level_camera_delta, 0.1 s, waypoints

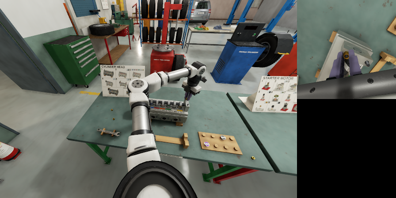R 277 485 515, 2 100 0, 51 -1 -86, 12. Base. Camera 1476, 0 69 72, 100 0 0

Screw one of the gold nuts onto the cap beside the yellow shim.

R500500499500499501509 B500500500
